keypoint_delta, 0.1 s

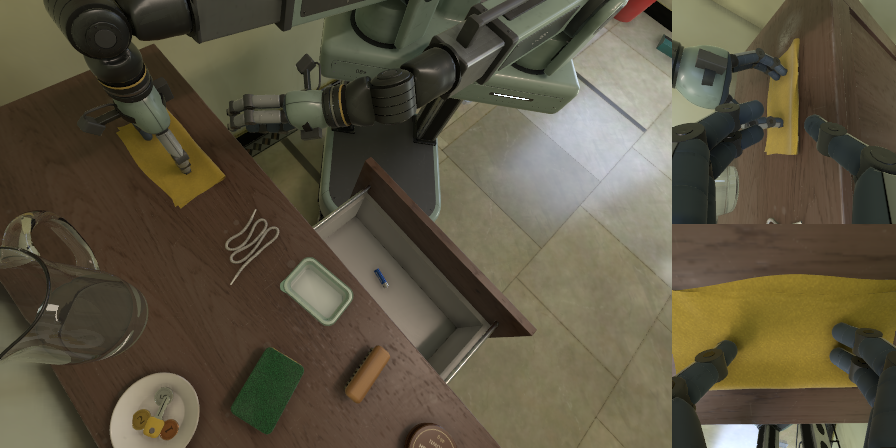R -231 518 330, -1 100 1, -69 -1 72, 79, tips 0 -49 145, 12 48 147, -12 47 146. L -90 451 348, -89 44 7, 43 82 38, 34, tips 0 26 146, 12 -25 147, -12 -25 146. Camera 759, 13 92 36, 99 -14 0

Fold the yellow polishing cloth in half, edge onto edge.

R501502507514500509485500489i500501500m500500500 L500500500501504502497497498t500500500i500500500m500500500
